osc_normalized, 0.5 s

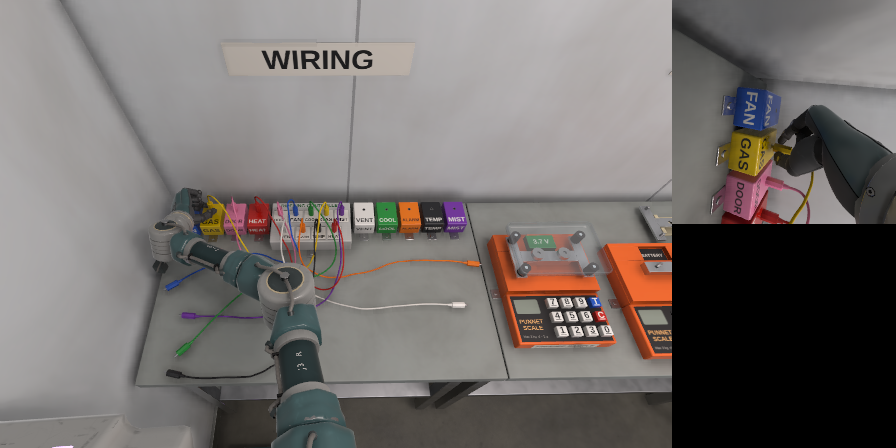R 715 142 66, 56 -53 -64, 71 71 3, 5, tips 14 33 124, 17 61 126, 7 45 63, -10 43 56, -22 42 51. Base. Camera 114 -176 910, 54 -2 -84, -2 -100 1

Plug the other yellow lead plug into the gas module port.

[0.022, -0.015, 0.031, 0.097, 0.147, 0.001, 0.79, 0.002, -0.020, 0.001, -0.011, 0.029, -0.007, 0.000, -0.008, 0.056, 0.001, -0.014, 0.032, 0.004, -0.014, 0.033, 0.000, 0.000, 0.000]
